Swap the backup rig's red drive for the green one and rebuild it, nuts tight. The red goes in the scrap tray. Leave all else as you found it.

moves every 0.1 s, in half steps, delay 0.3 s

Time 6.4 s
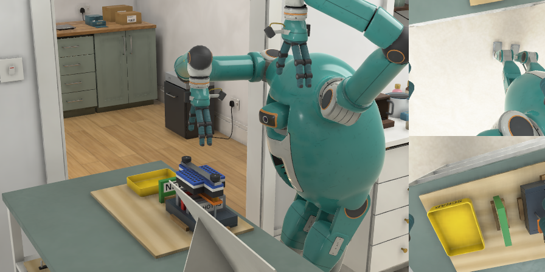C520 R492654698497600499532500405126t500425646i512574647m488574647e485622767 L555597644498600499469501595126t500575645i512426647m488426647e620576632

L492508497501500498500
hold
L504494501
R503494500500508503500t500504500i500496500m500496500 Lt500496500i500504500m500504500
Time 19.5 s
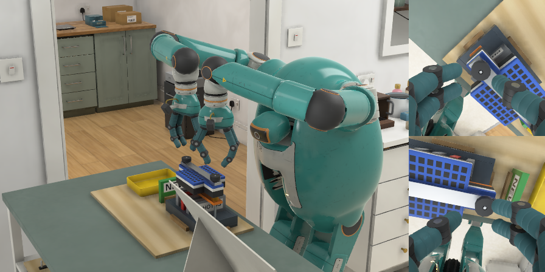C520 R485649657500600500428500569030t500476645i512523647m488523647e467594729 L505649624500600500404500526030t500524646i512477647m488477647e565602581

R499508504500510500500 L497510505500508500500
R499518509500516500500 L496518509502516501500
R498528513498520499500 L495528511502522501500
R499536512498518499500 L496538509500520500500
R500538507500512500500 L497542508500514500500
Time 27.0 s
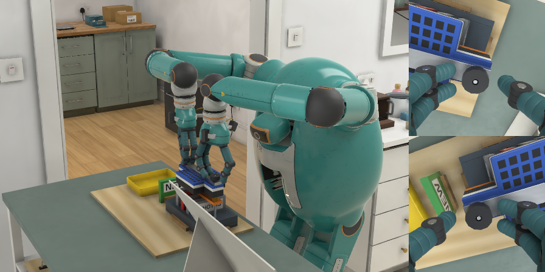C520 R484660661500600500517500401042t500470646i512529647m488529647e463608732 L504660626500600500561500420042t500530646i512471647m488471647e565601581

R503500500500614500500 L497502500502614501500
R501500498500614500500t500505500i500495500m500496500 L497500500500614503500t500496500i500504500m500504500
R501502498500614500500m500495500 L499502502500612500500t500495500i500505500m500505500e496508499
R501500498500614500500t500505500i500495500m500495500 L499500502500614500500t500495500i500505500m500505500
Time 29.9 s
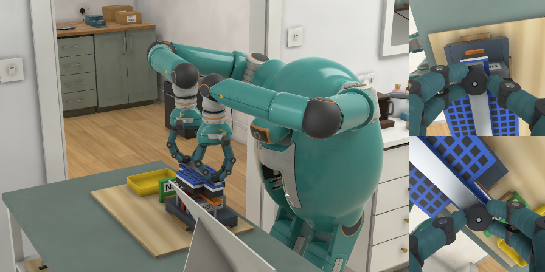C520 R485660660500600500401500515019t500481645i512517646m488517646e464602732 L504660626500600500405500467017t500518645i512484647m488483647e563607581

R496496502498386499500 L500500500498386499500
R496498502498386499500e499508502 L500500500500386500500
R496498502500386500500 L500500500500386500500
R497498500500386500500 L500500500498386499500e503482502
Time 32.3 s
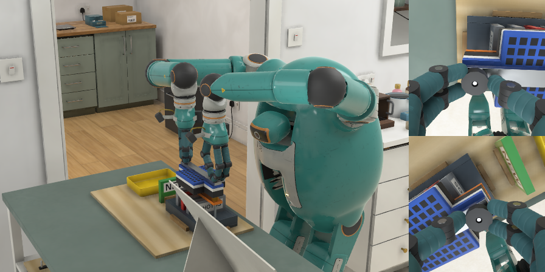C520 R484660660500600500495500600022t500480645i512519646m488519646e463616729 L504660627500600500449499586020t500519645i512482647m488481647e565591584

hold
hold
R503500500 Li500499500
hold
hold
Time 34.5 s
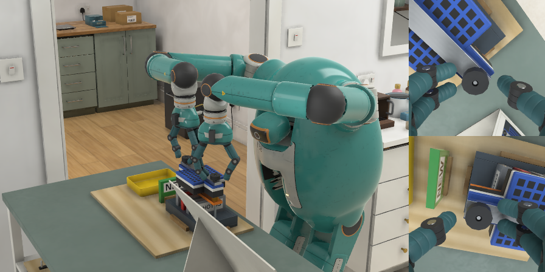C520 R484660661500600500573500431042t500470645i512529646m488529646e463610731 L505660626500600500596500473041t500530645i512471647m488471647e565600581

R503500500500614500500e502486501 L498500499500614500500e496508499
R501500498500614500500 L497500500502614501500
R501500498500614500500 L499498502502614501500
R503500500500614500500t500503500i500497500m500497500 L500500500500614500500t500496500i500504500m500505500e496512499
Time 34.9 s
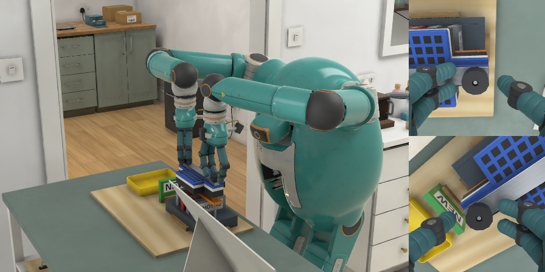C520 R484660661500600500485500401042t500470645i512529646m488529646e463607731 L504660626500600500533500405041t500530645i512471647m488471647e564603581

R501500498500614500500t500504500i500496500m500496500 L498500499500614503500t500495500i500505500m500506500
R501500498502614501500i500496500e504480498 L497500500502614501500i500505500e498506499
R500500497502614501500t500504501i500496501m500496501 L499500502500614500500m500503499
R500500497500614500500t500502500i500498500m500499500 L500500503499614502500t500493498i500506498m500506498
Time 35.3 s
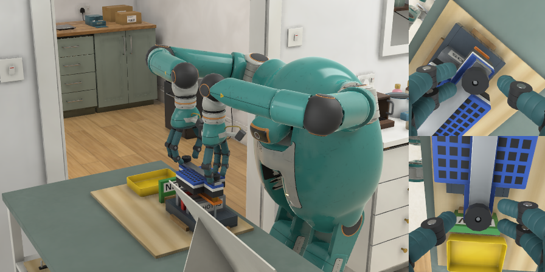C520 R485660661501600500415500447041t500471645i512528646m488528646e463605732 L504660626500600500450501414040t500529645i512472647m488472647e564606581

R498500499500614500500i500498500m500498500 L500502503502614501500t500499500i500501500m500500499
R498500499502608501500t500504499i500497499m500497499e504482501 L500500503502608501500t500497500i500503500m500503500e500506500
R500500500502580501500t500503500i500497500m500497500 L500500500500580500500t500492501i500503501m500503501
R500498500500546500500t500510500i500490500m500490500 L500500500500546500500t500497501i500504501m500503501
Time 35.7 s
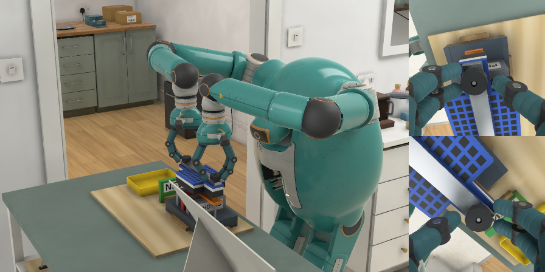C520 R485660660500600500404501529032t500475645i512524647m488524646e464601731 L504660626500600500402500482028t500524645i512478646m488478646e563608580

R500500500500520500500t500503500i500497500m500498500 L500502500500520500500t500496500i500505500m500499500
Rt500508497i500494498m500494498 Lt500502500i500506500
Rt500512495i500492497m500492497 Lt500496499i500503499m500503499
R500500500500500500500i500492497 Lt500491497i500505498m500508498
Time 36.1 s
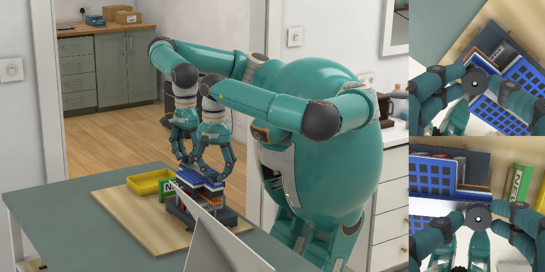C520 R485660660500600500436500577026t500478645i512521646m488522646e465598731 L504660626500600500408500538021t500519645i512480647m488481646e563609581

Rt500513495i500491497m500490497 Lt500490497
R500500500500492500500i500491497 L499500502500492500500t500489496i500506497m500507498
R500500500500452500500 L500500500500454500500
R500500500498410499500 L500500500500410500500m500508498
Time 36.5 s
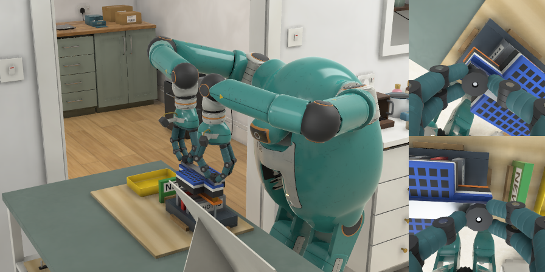C520 R485660660500600500440500580019t500482645i512517646m488518646e465598731 L504660626500600500410500543019t500518646i512483647m488481646e563609580

R500500503498390499500 L501498498500390500500e504486501
R500498503498386499500 L501498498498386499500
R499500502500386500500e497508500 L501498498498386499500
R499500502500386500500 L501500498500386500500
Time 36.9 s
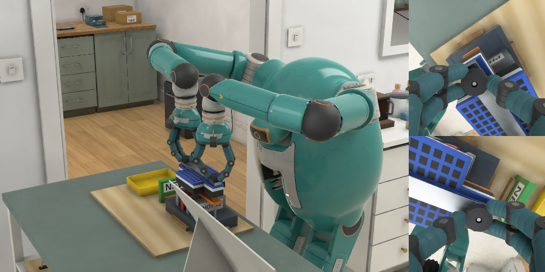C520 R485660660500600500411500546018t500482645i512517646m488518646e464600731 L504660626500600500400500499018t500517645i512483646m488481646e563609580

R499498502500386500500 L501500498500386500500e504486501
R499500502498386499500 L500498500500386497500i500506498
R499500502498386499500 L500498500498386499500
R497500500500386500500 L502500501500386500500
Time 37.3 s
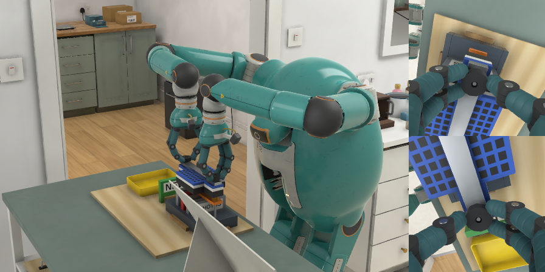C520 R485660661500600500407500462018t500482645i512517646m488518646e464603731 L504660626499600500435500424018t500517645i512483646m488481646e564606580

R497500500500386500500e498508499 L502500501500386500500t500489496i500508498m500509497e503484502
R497498500500386500500 L500500500498386499500t500488495i500509497m500510497
R497498500498386499500 L499498502498386499500t500490496i500506498m500507497
R497500500500386500500 L499498502500386500500i500507498m500508498
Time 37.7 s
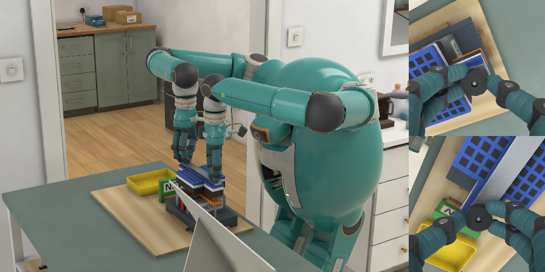C520 R485660661500600500468500405018t500482645i512517646m488518646e463607732 L504660626500600501516501401018t500517645i512483646m488482646e564604580

R498500499500386500500 L499500502500386500500t500488495m500509497e503484502
R498500499500386500500e501504498 L499500502498386499500t500486495i500508497
R498500499500386500500 L499498502498386499500t500486494i500509497m500510497
R498500499500386500500 L499500502500386500500
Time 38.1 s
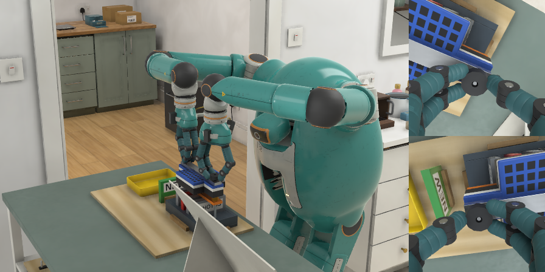C520 R484660661500600500551500414018t500482645i512517646m488518646e463609732 L505660626500600500585500447017t500517645i512484646m488482646e565601581

R498500499501386498500 L499500502500386500500t500487495i500508497m500509497
R500500497500386500500 L499498502498386499500t500486494m500510496
R500500497498386499500e500504497 L497500500498386499500t500490496i500505498m500507498e501482506
R501498498498386499500 L497500500500384500500
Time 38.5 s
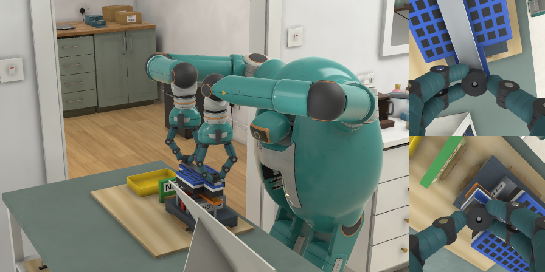C520 R484660661500600500598500482018t500482645i512517646m488518646e463611731 L505660626500600500596500529017t500517645i512484646m488482646e565598582

R501498498500386500500 L497498500500386500500
R501500498500386500500 L497498500498386499500t500489496i500507498m500508497
R500500500500386500500 L498500499498386499500t500490496i500506498e500480507
R500498500497392500500t500509497i500493498m500493498 L498500499500392500500t500493498i500504499m500506499
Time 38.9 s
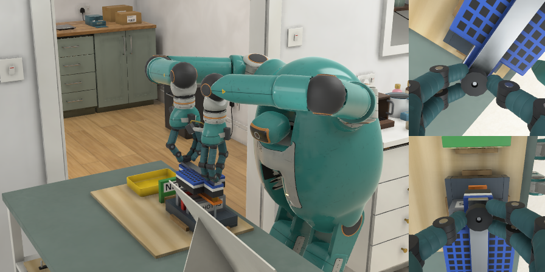C520 R484660660501600500578500562018t500482645i512517646m488518646e463613730 L504660627500600500540500592017t500517645i512483646m488482646e565594583

R500500500497420500500t500503499i500498499m500497499e499500502 L500500500500420500500t500498500i500501500m500502500
R500500500500454500500t500499500i500501500m500501500 L500500500500452500500t500501500i500499500m500499500
R500500500500480500500t500498500i500502500m500502500 L500500500501478498500t500502500i500498500m500498500
R500500500500494500500t500497500i500503500m500503500 Lt500503500i500497500m500497500
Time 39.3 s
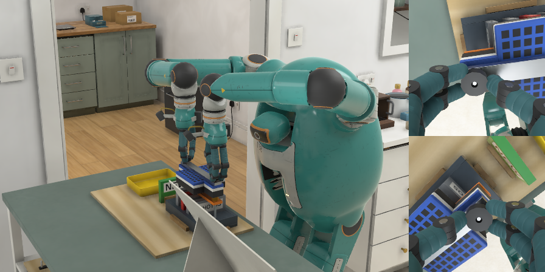C520 R484660660500600500509500600019t500482645i512517646m488518646e462615729 L504660627500600500461500592018t500518645i512483646m488481646e565591584

L500500500500500500500t500504500i500496500m500496500
hold
Rt500499500i500502500 Lm500499500
R500500500500508500500t500495500i500505500m500504500 L500500500500508500500t500503500i500496500m500498500
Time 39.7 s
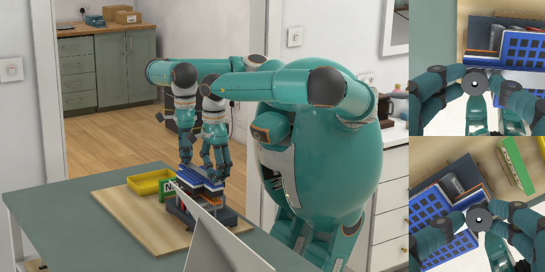C520 R484660660500600500494500600025t500479645i512520646m488521646e462615730 L504660627500600501448499585024t500521646i512481647m488479647e565590584

R500500500500548500500t500492500i500508500m500507500 L502500501500548500500t500507500i500493500m500494500
R497500500500590500500 L502500501500590500500e500510497
R497500500502608501500 L502500501502610501500m500496500
R499498502502612501500 L500500500502614501500
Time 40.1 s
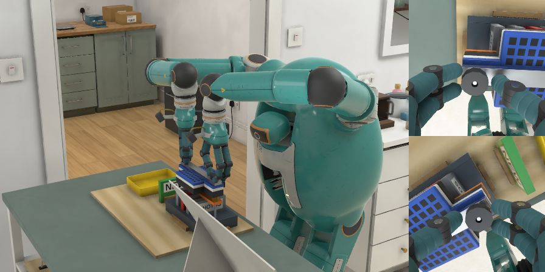C520 R484660660500600500501500600031t500475645i512524646m488523646e462615730 L504660627500600500454500589031t500524646i512477647m488476647e565590584

R500502500500614500500 L502502497500614500500e499514494
R499500502500614500500 L501500498502614501500
R499500502500614500500e499486504 L501498498502614501500
R499500502500614500500 L501500498502614501500
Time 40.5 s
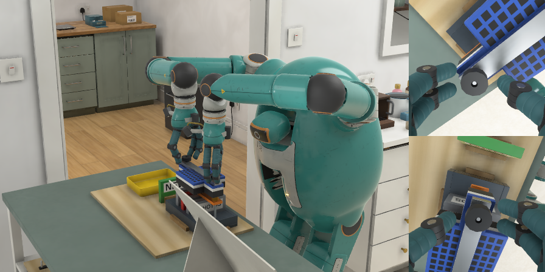C520 R484660660500600500573500568042t500470645i512529646m488528646e463614730 L504660627500600500534499594041t500530646i512472647m488471647e565594583

R502498501500614500500 L501500498502614501500e501510496
R502500501501614498500 L501500498502614501500
R500500503501614498500 L501500498500614503500
R500500503502614501500e502486504 L498500499499614502500
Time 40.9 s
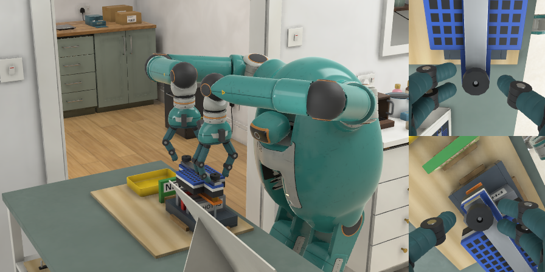C520 R484660661500600499599500489042t500470645i512529646m488529646e463612731 L504660626500600501593500536041t500530646i512471647m488471647e565597582

R502500501502614501500 L498500499500614500500
R502500501500614500500 L498500499502614501500e498508499
R503502500500614500500 L500502497502612501500
R503498500500614500500e503484500 L498498499500612500500
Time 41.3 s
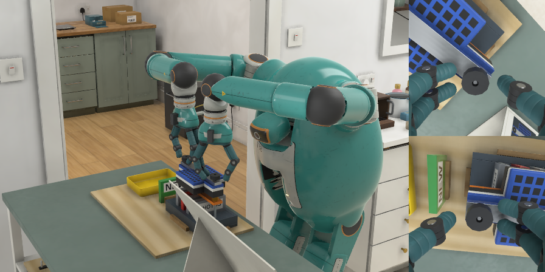C520 R484659661500600500556500417042t500470645i512529646m488529646e463610731 L504660626500600500588500453041t500530646i512471647m488471647e565600581

R501498498500614500500 L498500499500614500500
R500500500500614500500 L497500500502614501500
R501502498502614501500 L499502502502614501500e496510499
R501500498502614501500t500503500i500496500m500497500e504482498 L499500502500614500500t500495500i500504500m500505500
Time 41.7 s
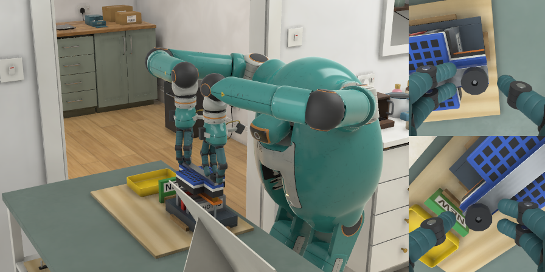C520 R484659661500600500474500403042t500470645i512529646m488529646e463607732 L504660626500600500523500403041t500530646i512471647m488471647e565603581

R501500498500612500500t500504500m500496500 L499500502500614500500t500494500i500505500
R501498498500614500500t500504500i500496500m500496500 L497498500502614501500t500498500i500502500m500502500
R501502498500614500500t500500501i500500501m500501500 L500502500502614501500t500495498i500504499m500504499
R500500497500614500500t500504500i500497500m500498500e504482501 L499500502500614503500t500499500i500502500m500502500e498506499
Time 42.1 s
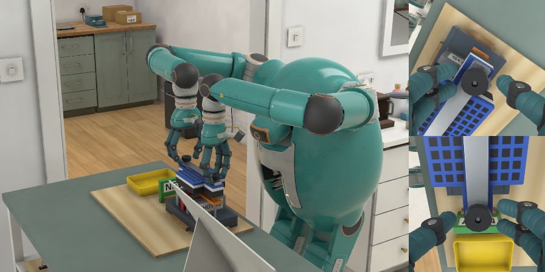C520 R485660661500600500410500456039t500471645i512527646m488527646e464604731 L504660626500600500441500419037t500527646i512473647m488473647e564605581

R498500499500614500500t500502500 L500500503502614501500t500494499i500504499m500504499
R498498499500608500500t500504499m500497500 L500498503500608500500t500498500i500502500m500502500
R500500500500578500500t500503500i500497500 L500502500500580500500t500496500i500510500m500510500
R500500500502546501500t500510500i500490500m500490500 L500500500502548501500t500496501
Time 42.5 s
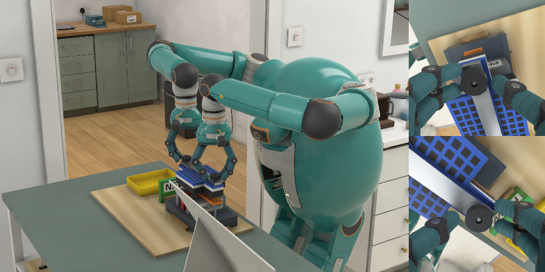C520 R485660660500600500408500540033t500475645i512525647m488525646e464601731 L504660626500600500400500492029t500523645i512477646m488477646e563608580

R500500500502522501500t500503500i500497500m500498500 L500500500500522500500i500504500m500501500
Rt500508497i500493498m500493498 Lt500499499m500502499
Rt500512495i500491497m500491497 Lt500493497i500505498m500506498
Ri500491497 Lt500491496i500508497m500509497
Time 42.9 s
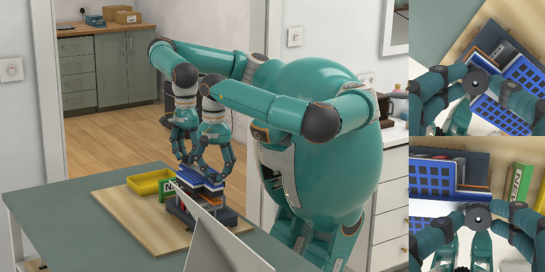C520 R485660660500600500439500579021t500481645i512519647m488520646e465599731 L504660626500600501409500542020t500520646i512483647m488482647e563610580

R500498500500492500500t500512495i500491497m500490497 L500500500500492500500
R500498500498452499500 L498500499500452500500t500491497i500508497m500509497e504488501
R500500500498410499500i500491497 L498500499500410500500
R500498503500390500500t500512496 L498498499499390502500i500507498
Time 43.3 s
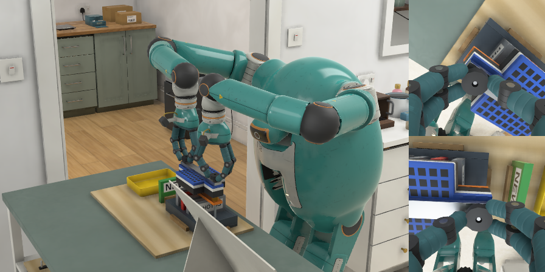C520 R485660660500600500440500580018t500482645i512517646m488518646e465599731 L504660626500600500409500543019t500518645i512483646m488482647e562610581

R499498502500386500500e497510500 L498500499498386499500t500490496i500508497m500510497
R499498502498386499500 L500500497498386499500t500489496i500509497m500511497
R499498502498386499500 L501500498500386500500t500488495i500511496m500512496e503486500
R499500502500386500500 L501500498500386500500
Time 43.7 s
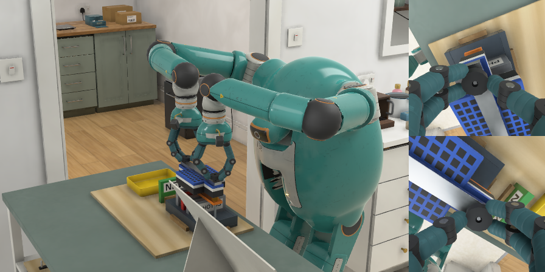C520 R485660660500600500407500536018t500482644i512517646m488518646e464601731 L504660626500600500401500489018t500518645i512484646m488482646e563608581

R499500502500386500500e497510500 L501498498498386499500t500490496i500509497m500510497
R499498502500386500500 L500498500498386499500t500492497i500507498m500508497
R497498500500386500500 L500500500500386500500t500491497m500509497
R497500500500386500500 L500500500500386500500t500492497e504484501
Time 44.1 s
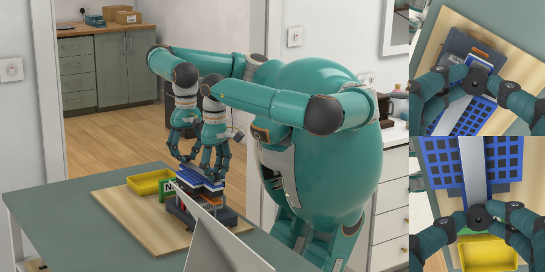C520 R485660661500600500417500444018t500482645i512517646m488517646e463605731 L504660626500600500453500412017t500518645i512484646m488482646e564606580

R497500500498386499500 L502500501498386499500t500490496i500508497
R497498500498386499500e500508500 L502500501498384499500t500489496i500509497m500510497
R497498500500386500500 L500500500500384500500t500491497i500507498m500508498
R498500499500386500500 L502500501500386500500
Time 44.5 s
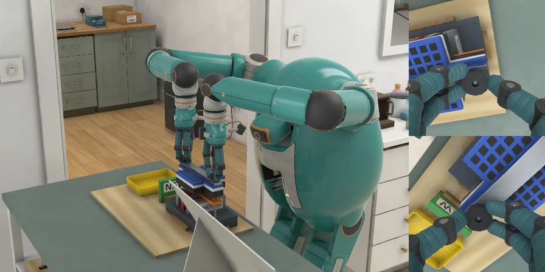C520 R485660661500600500478500402018t500482645i512517646m488517646e463607731 L504660626500600500526501403018t500518645i512484646m488483646e564603581

R498500499500386500500 L502500501500386497500
R498500499500386500500e500506497 L499500502500386497500e499484504
R498498499500386500500 L500500503500386500500
R500498497500386500500 L500500503500386500500
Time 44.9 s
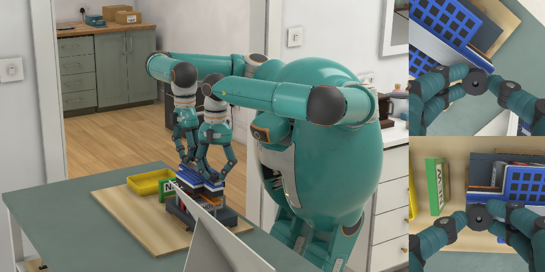C520 R484659661500600500568500426018t500483645i512517646m488518646e463610731 L505660626499600500594501467018t500518645i512484646m488482647e565600581

R500500497500386500500 L499500502498386499500
R501498498498386499500e500504497 L499500502500386497500e500480507
R501498498498386499500 L499500502500386500500
R501500498500386500500 L499500502500386500500
